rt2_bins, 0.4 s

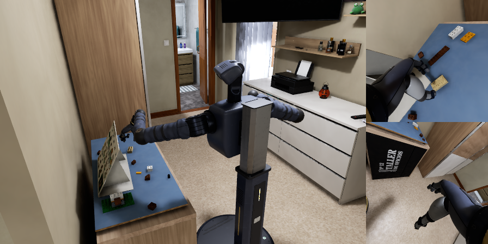R 388 -333 934, 0 0 -100, 86 50 0, 96, tips 15 -12 123, 21 106 124, 4 106 125, -13 107 122, -28 104 102. L 672 405 871, -1 -1 -100, -55 -83 1, 56, tips 15 -11 124, 24 -82 125, 6 -82 125, -10 -40 66, -21 -39 59. Base. Camera -899 850 1681, 80 -45 -40, -51 -86 -5

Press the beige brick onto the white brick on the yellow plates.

0 128 128 128 128 128 128 0 128 128 128 128 128 128 128 128 128 128 128 128 128 128 128 130 130 98 128 128 146 106 128 128 128 128 128 128 128 128 128 128 128 128 128 128 128 128 128 128
